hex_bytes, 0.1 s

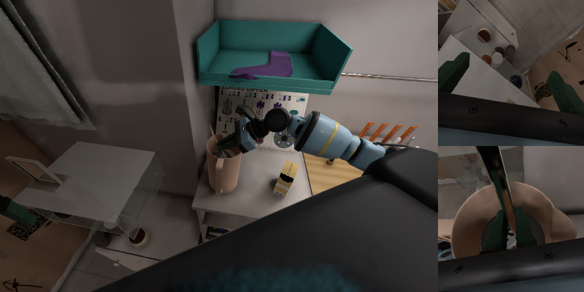R 7 427 424, -80 60 6, 3 -5 100, 12. L -454 362 119, 0 100 0, -93 0 -37, 110. Base. Camera 642, 0 71 70, 100 0 0

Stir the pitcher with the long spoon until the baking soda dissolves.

8457D681481F86A834FEF800800800800800800000800800800
